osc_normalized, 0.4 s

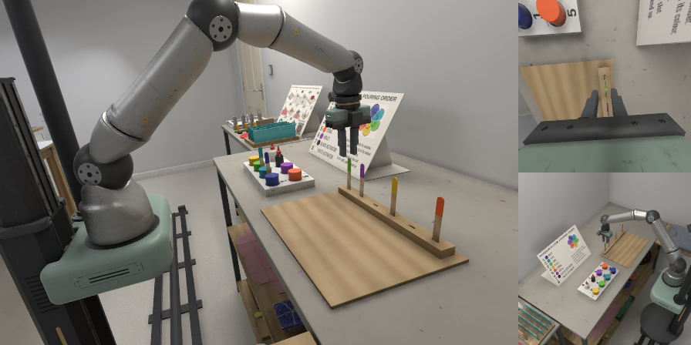R 650 -3 143, 0 0 -100, 100 0 0, 23. Base. Camera 208 -686 383, 24 91 -33, 95 -29 -11

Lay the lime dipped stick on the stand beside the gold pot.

[-0.003, 0.003, -0.234, 0.000, 0.000, 0.000, 0.59, 0.000, 0.000, 0.000]
